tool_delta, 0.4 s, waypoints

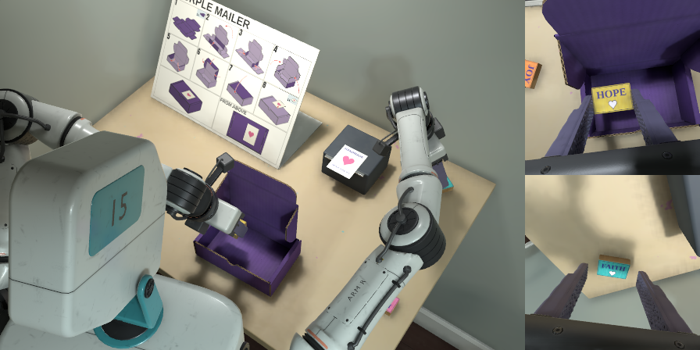R 367 1021 821, 39 91 12, -31 1 95, 72. L -84 990 659, 21 91 36, 85 0 -52, 55. Base. Camera 1087, -1 78 62, 100 1 0

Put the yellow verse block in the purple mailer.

R498502502500499501500 L502503502499501501490 B500500500
